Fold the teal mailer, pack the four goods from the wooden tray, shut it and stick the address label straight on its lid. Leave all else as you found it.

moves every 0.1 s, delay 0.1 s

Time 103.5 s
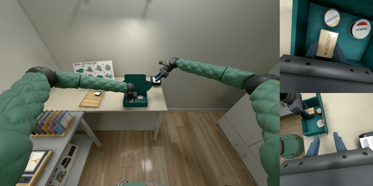C543 R535631438436577500500500600040e643569335 L477678412500597526600500501043e375568348 E500542

L499507499
L500501499
L500499499
L499496499
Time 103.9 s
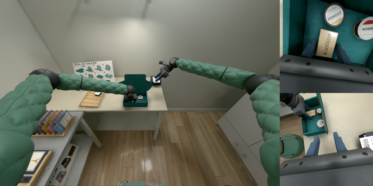C543 R535631438436577500500500600040e643569335 L477682412500597526600500501056e376570349 E500542

L499480498
L499462497e498484501
L496448499e495475500
L489446501e489475496
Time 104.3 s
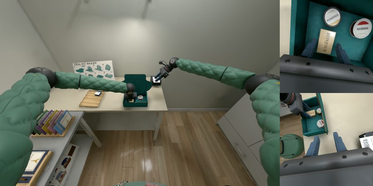C543 R535631438436577500500500600040e643569335 L477675412500597526600500501056e374566348 E500542

L472457507e481481490
L455474512500500500513e473488484
L443489514500502500500e472495482
L441498514500504500500e471500480
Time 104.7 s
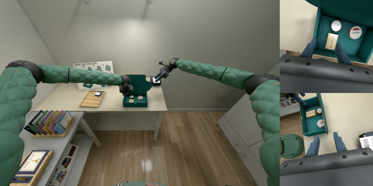C543 R535632439436577500500500600040e642569335 L466658415500596526600500501056e363557343 E500542

L442500514500505500500e476503482
L441500515500505500500e475504480
L442500514500505500500e480503483
L441502513500505500500e481505483
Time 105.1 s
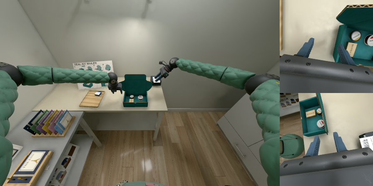C543 R535631439436577500500500600040e643569335 L442658421502597526600500494069e350555332 E500542

L442500514500505500500e484504485
L442501514500505501500e486507486
L443500514501505501500e488508487
L443501513501505500500e489507488
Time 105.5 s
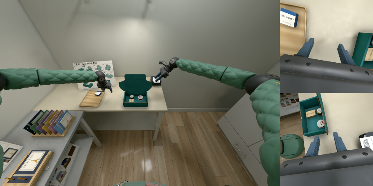C543 R535631439436577500500500600040e643569335 L417658428503597526599500486069e340555323 E500542

L442501514500505500500e493507492
L445502513500505500500e496508495
L453498512500504500500
L464500508500503501500
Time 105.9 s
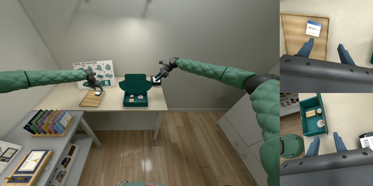C543 R535631439436577500500500600040e643569335 L393659434506597525598500479069e334556316 E500542

L481499504
L494497501
hold
hold
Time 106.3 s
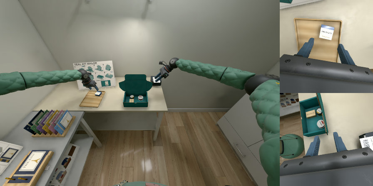C543 R535631439436577500500500600040e644569335 L383660437506597525597500476069e333558314 E500542

L502517504
L503535510
L505542512e525527526
L505537511e524523523
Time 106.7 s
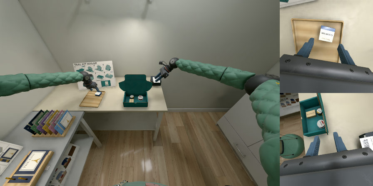C542 R535631439436577500500500600040e643569335 L383668439506597525597500476069e335562318 E500542

L504527507501500500500e520520519
L502519503e517516515
L501508501
hold
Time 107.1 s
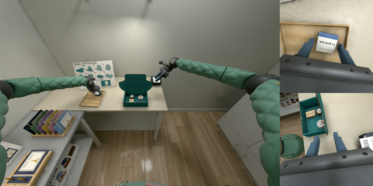C543 R535631438436577500500500600040e643569334 L384681442506597525597500476069e341567322 E500542

hold
L501498499500500500460
L501498499500500500460
L501498499500500500460
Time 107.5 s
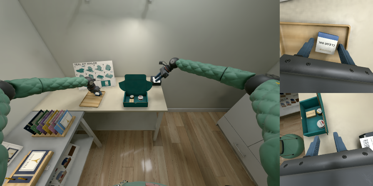C543 R535631439436577500500500600040e643569335 L384682443506597525597500476063e341568323 E500542

L501498499500500500490
L501496499500500500490
L501488499500500500490
L501479499
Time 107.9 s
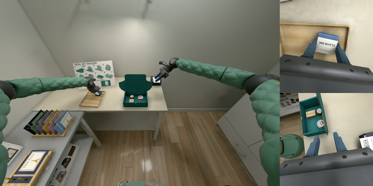C543 R535631438436577500500500600040e643569335 L384682443506597525597500476051e341568323 E500542

L500475498
L500476498
L501484499
L502493499
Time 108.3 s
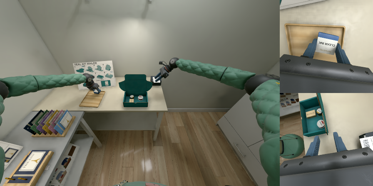C543 R535631439436577500500500600040e643569335 L384672443506596525597500476051e339565321 E500542

hold
L501498499
L502494498
L509476491e502490503
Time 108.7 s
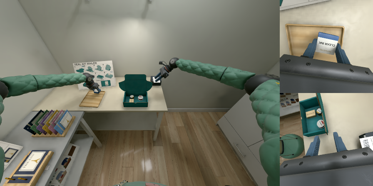C543 R535631439436577500500500600040e643569335 L384672443506597525597500476051e339564320 E500542

L519459483500499501500
L532458472500497501500
L545470462500495500500
L553484460500495500500e503492504
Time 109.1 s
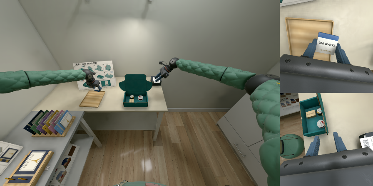C543 R535631438436577500500500600040e644569335 L394658434505596526598501479051e335557317 E500542

L557495465499496500500e512497514
L563499472499496500500e521501524
L566500478499495499500e526502529
Re492507505 L570499483500495499500e533504534
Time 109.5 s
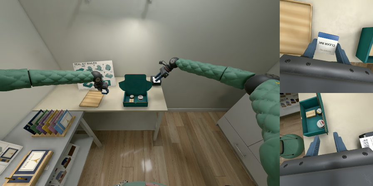C543 R535631439436577500500500600040e643569335 L419656421503597526599501486051e336553319 E500542

L570498488500495500500e539506538
L571497490500495500500e544506540
Re491501507 L568500491500496500500e544508539
L568499492500496500500e548507537
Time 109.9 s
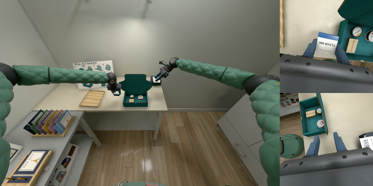C543 R535631439436577500500500600040e643569335 L448655416501597526600500494051e349553332 E500542

L567498492500495500500e550509535
L569498492500496500500e554511534
Re491505506 L569499492501497499500e556510532
L567506491501498499500e559514530
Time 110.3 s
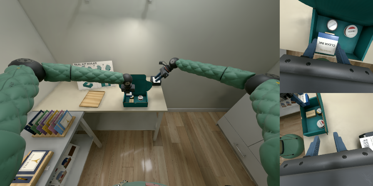C543 R535632438436577500500500600040e643569335 L477657413499597526600501500051e368557346 E500542

L561515492e556521525
L541530495500500500500e544527517
L519546497e530535509
L504548498e520536504
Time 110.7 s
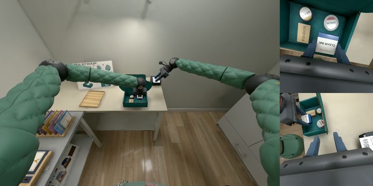C543 R535631438436577500500500600040e642569335 L499666411499597526600501501051e388561356 E500542

L499536499e512527501
L498524499e511521501
L499517498500500500513e510517501
L499508499e508511501
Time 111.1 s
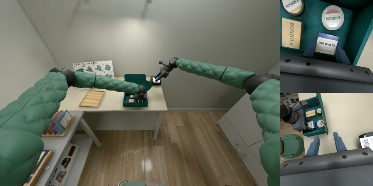C543 R535631438436577500500500600040e643569335 L500680411499597526600500501051e393571356 E500542

Le506507501
L499500499
hold
hold
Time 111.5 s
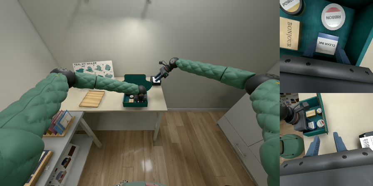C543 R535631439436577500500500600040e642569335 L499682411499597526600500501051e393573356 E500542

hold
hold
L499495499
L499482498
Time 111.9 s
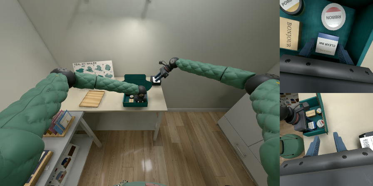C543 R535631438436577500500500600040e642569335 L500683411499597526600501501064e394573356 E500542

L499467497e498487501
L499454498e495477501
L496448500e493475500
L485450502e485477496
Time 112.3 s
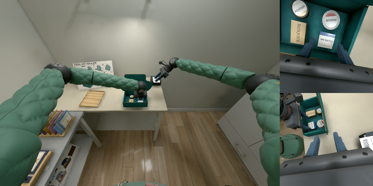C543 R535631438436577500500500600040e642569335 L499668411499597526600500501064e391566356 E500542

L472458503500502500500e475480491
L459468504501512499500e463484484
L451479504501523498500e456489479
L447483505502529498500e452491474
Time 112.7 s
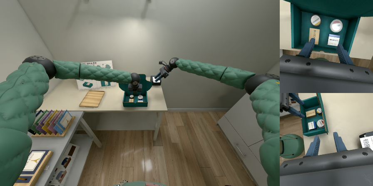C543 R534632438436577500500500600040e642570335 L486653412503596527599500489064e378556351 E500542

Re492507505 L447486505502531498476e454497472
L448483506502530499500e458496471
L447485505502530499500e461500471
L449484505501530498500e467502472
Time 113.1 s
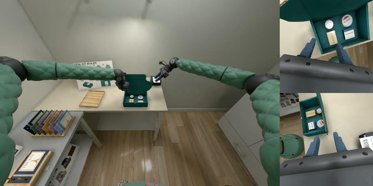C543 R535631439436577500500500600040e643569335 L465646415517595525585498447049e357550338 E500542

L449482507501531498500e470502474
L459479516502531498500e485504485
L472473526502531499500
L491474532502530499500
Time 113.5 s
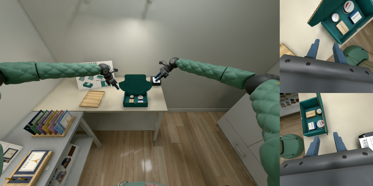C542 R535630439436577500500500600040e643568335 L446638421530594516553498415040e343548326 E500542

L506473535502530498500
L511479529502530499500e530509527
L509483521502528499500e529508525
L505489511502518499500e521506518
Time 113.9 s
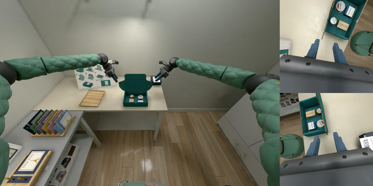C543 R535631439436577500500500600040e643569335 L446629434536593504512499401040e349551331 E500542

Le512506510
hold
hold
hold
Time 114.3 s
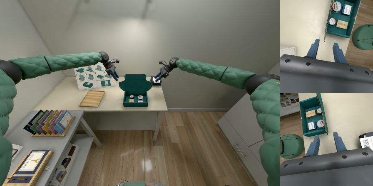C543 R535631438436577500500500600040e643569335 L447627436537593501501500400040e352552334 E500542

hold
L501499500
L500499501
L500499500
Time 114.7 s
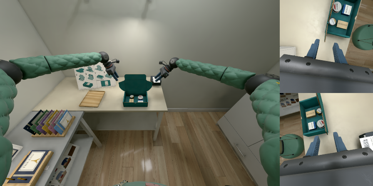C543 R535631438436577500500500600040e643569335 L447628436537593501501500400040e352552334 E500542

hold
hold
hold
R491510498 L505512499
R482521498499499500500 L511526500499500500500
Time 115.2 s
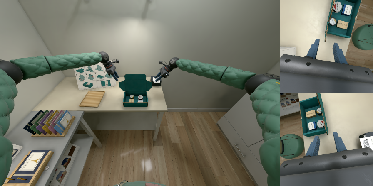C543 R535631439436577500500500600040e643569335 L447628437537593501502500400040e353552335 E500542

R477526498 L514533500
R479522499 L512529501499501500500e520519514
R483518498500500500500e480512512 L510522499e519515513
R488512497499500500460 L507515498500500500460e516513511
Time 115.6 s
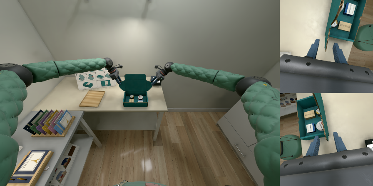C543 R526642438436577498499502600040e638574338 L453641437537593499500499400040e357558337 E500542

R493505498 L504508498
hold
hold
hold
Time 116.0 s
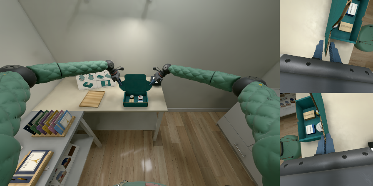C543 R523645438436577498499502600002e635576340 L454645437537593499501499400008e359560339 E500542

hold
L501499499500500500500
hold
R500498498501501500500 L501499498500498500500
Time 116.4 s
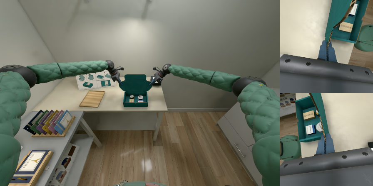C543 R523645438436577498499502600002e635576340 L454645437537593499501498400002e359560339 E500542

R500498495501510500500 L501499495501490500500
R499498492502519500500 L501499492502481500500
R499499490502524500500 L502499490502477500500e495495496
R498499490502524500500 L503499490502476500500e497494498
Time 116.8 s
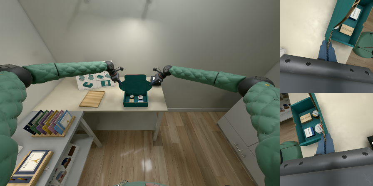C543 R523645436437577511517500598002e639574337 L454645435537593507519500402002e356559337 E500542

R498499491502524500500e504480501 L503499491502476500500e500493499
R497500492502523500500e499480504 L503500491502477500500e501495501
R497500493501522500500e497491503 L503499493502478499500e503493504
R496501492501521500500e498513500 L503500492501478499500
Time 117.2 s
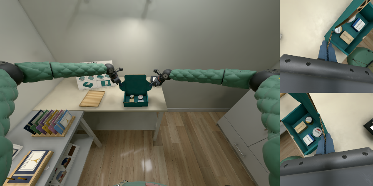C543 R522645433444575534550497587002e644563335 L455645432532592522551503414002e352554335 E500542

R496501491501522500500e500532496 L504499492502478500500
R496501492501523501500e496536498 L505500492502477499500
R495501493502524501500 L506499493502476499500
R495501494502524501500 L506500494502476498500
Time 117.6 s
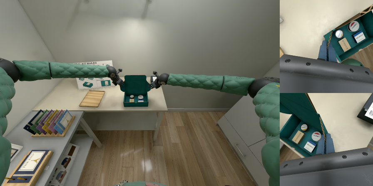C543 R521645430458574553576497565002e646572332 L457645429524591534577504436002e352550334 E500542

R494501494502524501500 L506501494502477498500
R493501495502524502500 L506501494502477498500
R493500496502524502500e477523511 L506500495502476498500e514508511
R494500496502524502500e475522512 L507500495502476498500e516508512
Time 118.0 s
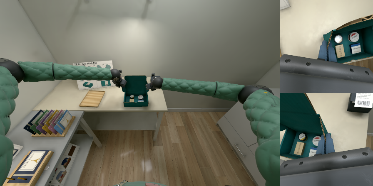C543 R518645428478571567594497534002e642583333 L460645428512589544595503468002e354551336 E500542

R495500497502523502500e473520513 L507500496502477498500e517510512
R494501497502523502500e471521513 L507501496502477497500e517513512
R496503494507517502500e479521507 L505503493507483498500e510515507
R499507488515508501500e493524496 L502507487516493499500e500519499
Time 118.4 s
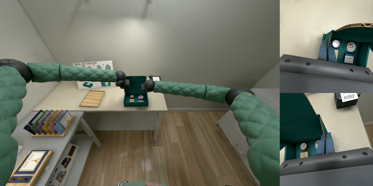C543 R515646427500568574600500501002e632591337 L462646426499587549600500502002e359554340 E500542

R501510483521501500500e501527488 L500510483522499500500
R502512482523500499500e501529486 L500512482524500500523
R502510487518501500500e498524490 L501510487518500500500
hold
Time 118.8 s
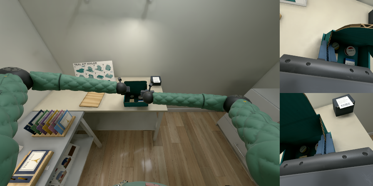C542 R515650421501543590600502498002e632601334 L463650421498569573600499504002e356562338 E500542

L500502498502500500500
R501499500501500499500
R501499499 L500494493
L501485484
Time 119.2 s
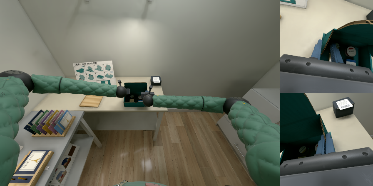C543 R515651420501540592600502498002e632604332 L463651420498566575600499504025e356565336 E500542

L497477479499505501500
L491470478497511503500e479476485
L483467488495519505500e475464480
L478467501492527508500e474455476
